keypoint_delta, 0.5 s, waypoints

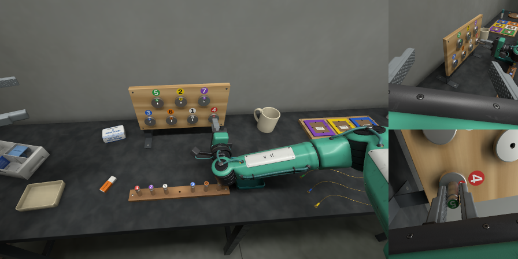R 80 501 505, -7 -1 100, 2 -100 0, 18. L -409 254 342, 78 17 61, 58 19 -79, 110. Camera 630, 0 73 69, 100 0 0

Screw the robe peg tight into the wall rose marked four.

R500500500485474499516526501 L501500500499500500499500500
